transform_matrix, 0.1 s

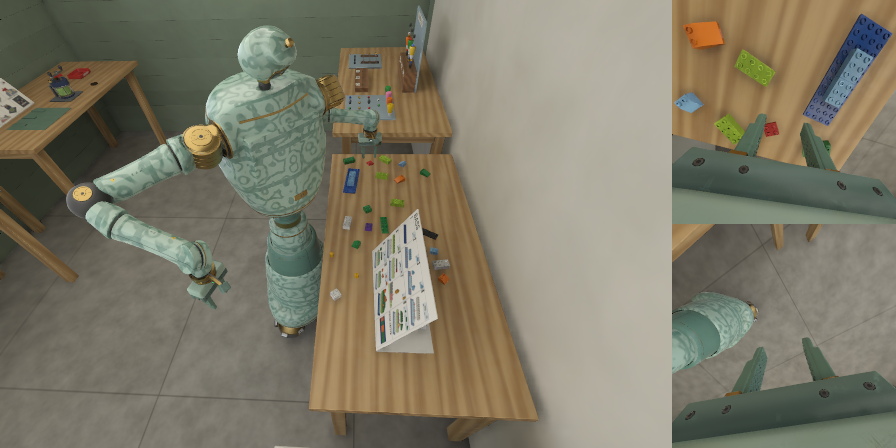R 281 -431 223, 1 -1 -100, 47 -88 1, 50. L -20 543 105, 2 0 -100, -64 -77 -1, 49. Base. Camera 900 -456 1087, -52 42 -74, 66 75 -3
right matrix: 0.882 0.472 0.007 0.281 0.472 -0.881 -0.007 -0.431 0.003 0.010 -1.000 0.223; gripper: 0.050
left matrix: 0.771 -0.636 0.017 -0.020 -0.636 -0.771 0.003 0.543 0.011 -0.013 -1.000 0.105; gripper: 0.049
base: 0.000 0.000 0.000

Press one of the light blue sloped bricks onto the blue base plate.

right matrix: 0.882 0.472 0.007 0.281 0.472 -0.881 -0.008 -0.432 0.003 0.010 -1.000 0.223
left matrix: 0.878 -0.477 0.017 0.001 -0.478 -0.879 -0.002 0.603 0.016 -0.006 -1.000 0.117
